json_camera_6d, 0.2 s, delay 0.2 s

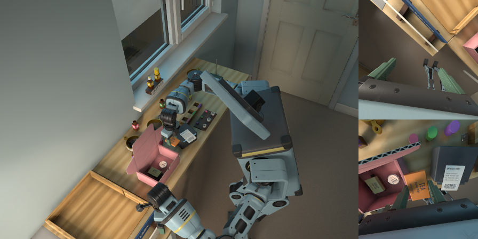R -40 117 1746, 8 65 76, 60 -64 48, 49. L -66 422 1303, 6 66 75, 6 -75 66, 110. Base. Camera 2362, -6 -66 -75
{"right": {"position": [-0.040, 0.117, 1.746], "rotation": [-0.795, -0.417, 0.441, 0.601, -0.637, 0.482], "gripper": 0.049}, "left": {"position": [-0.066, 0.422, 1.303], "rotation": [-0.997, -0.006, 0.080, 0.057, -0.747, 0.662], "gripper": 0.110}, "base": [0.000, 0.000, 0.000]}

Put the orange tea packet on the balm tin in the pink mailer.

{"right": {"position": [-0.095, 0.177, 1.702], "rotation": [-0.845, -0.364, 0.391, 0.531, -0.655, 0.538], "gripper": 0.047}, "left": {"position": [-0.066, 0.422, 1.303], "rotation": [-0.997, -0.006, 0.080, 0.057, -0.748, 0.661], "gripper": 0.110}, "base": [0.000, 0.000, 0.000]}
